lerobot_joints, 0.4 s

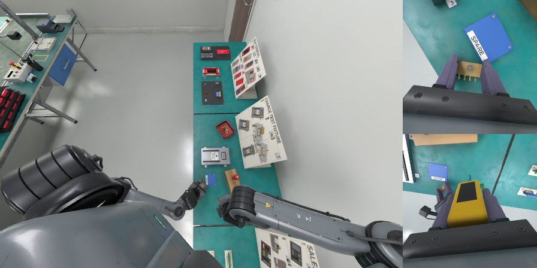R joints 81 17 -119 130 -71 -26 47, 224 -87 262, 0 0 -100, -44 -90 0, 46. L joints -15 13 -64 84 50 -39 -154, 230 59 23, 52 4 -86, 8 -100 0, 43. Torso joints 662. Base. Camera 203 39 971, 28 26 -92, 67 -74 0
{"right_j1.pos": 81.2, "right_j2.pos": 17.0, "right_j3.pos": -118.9, "right_j4.pos": 130.4, "right_j5.pos": -70.5, "right_j6.pos": -26.4, "right_j7.pos": 46.8, "right_grip.pos": 49, "left_j1.pos": -15.4, "left_j2.pos": 13.0, "left_j3.pos": -63.6, "left_j4.pos": 83.6, "left_j5.pos": 50.2, "left_j6.pos": -38.9, "left_j7.pos": -153.8, "left_grip.pos": 46, "t1.pos": 662.1, "forward.pos": 0.0, "left.pos": 0.0, "turn_left.pos": 0.0}

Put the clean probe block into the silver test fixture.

{"right_j1.pos": 81.3, "right_j2.pos": 17.0, "right_j3.pos": -118.7, "right_j4.pos": 130.5, "right_j5.pos": -70.6, "right_j6.pos": -26.3, "right_j7.pos": 46.9, "right_grip.pos": 39, "left_j1.pos": -15.8, "left_j2.pos": 15.4, "left_j3.pos": -64.9, "left_j4.pos": 90.8, "left_j5.pos": 53.8, "left_j6.pos": -42.3, "left_j7.pos": -158.7, "left_grip.pos": 35, "t1.pos": 662.3, "forward.pos": 0.1, "left.pos": 0.2, "turn_left.pos": 0.0}
